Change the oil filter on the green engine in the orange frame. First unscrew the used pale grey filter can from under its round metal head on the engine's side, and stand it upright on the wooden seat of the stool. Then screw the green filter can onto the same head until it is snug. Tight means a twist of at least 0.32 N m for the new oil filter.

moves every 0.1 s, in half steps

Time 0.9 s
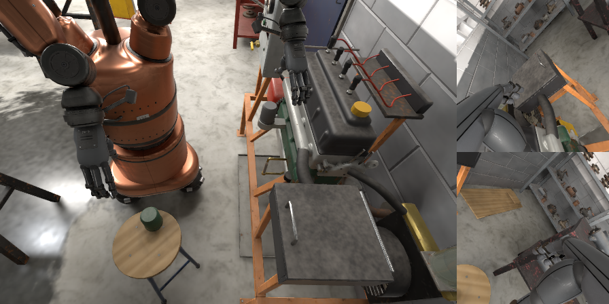C552 R447604315500600500524500403081t513490603i518589604m503590605r489590602e391508373 L545589376500600500477500597081t512531589i518391591m503391592r489390589e501502450

Lt501500500i500501500m500499500r500500499
R493496500 L500504507t501499501i500501501r500501500
R484490499 L499510516r500501501
R471480497 L498520532t500498502i500501501r500501501
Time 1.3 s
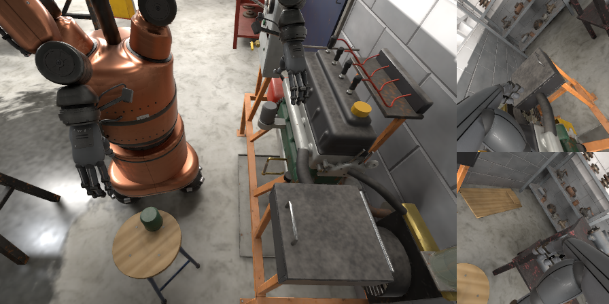C552 R444603315500600500524500403081t513490603i518589604m503590605r489590602e390507373 L545591378500600500477500597081t513530590i518391591m503390592r489390589e501502451

R456470497 L499530548500502500500t500494504i500503502m500502501r500503503
R445464497 L499540562t500498502i500501501
R438458495 L496546574500502500500t500494505i500505503m500504502r500503503
R434456494 L496552582500502500500t500500501i500503502m500503503
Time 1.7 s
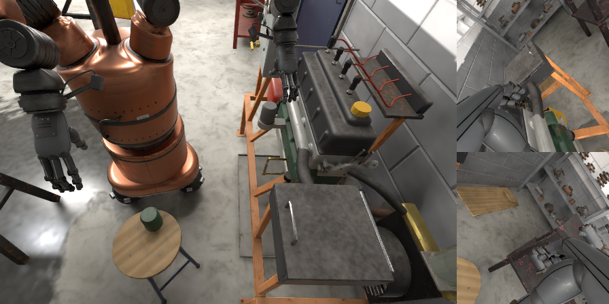C552 R432595314500600500524500403081t513490603i518589604m503590605r489590602e379502376 L545600393500600500478500598081t513525594i518395593m503393594r489394592e502504459

R433456496 L498554583500502500500t500497502i500503502m500502501r500503502
R433458496 L498554583500502500500t500489506i500507504m500504502
R434458494 L498554583500502500500t500498501i500499500m500501500r500503502
R438460495 L498554583500504500500t500494503i500503502m500503502
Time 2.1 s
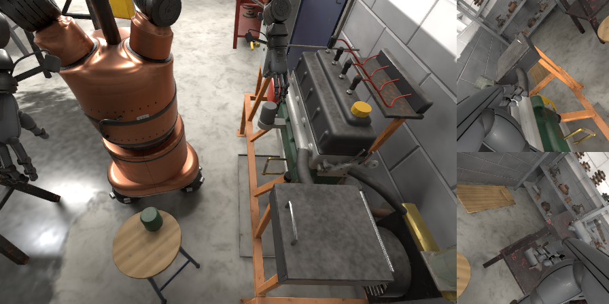C552 R417585313500600500524500403081t513490603i518589604m503590605r489590602e366497381 L544613411500600500480500598081t513520598i518398596m503396595r489397594e505511473

R443462495 L497556584t500504498i500501502m500503503r500503502
R455470496 L499556581t500501500i500503502r500503502
R468478498 L505558575500502500500t500499501m500500501r500503502
R482488498 L515558556t500488505i500508503m500503501e517542526
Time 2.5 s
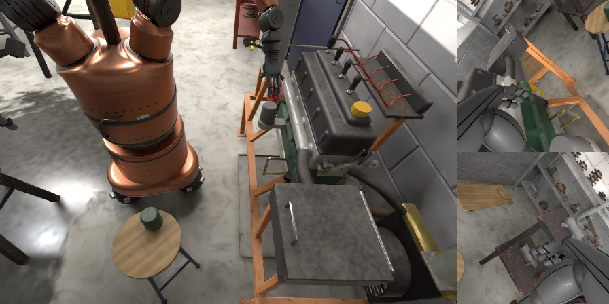C552 R409580312500600500524500403081t513490603i518589604m503590605r489590602e358495386 L544624427500600499481501598081t513520598i517401598m503399598r490400596e505521486

L528556531t499500500i500502502m500503503r500502501e528542504
R498500499 L531546511t500501500i500499500m500501501r500501501e529542500
L527532503t500493502i500503501m500503501e520532499
L516516501503500499500t500499500i500502501m500502500e512518496
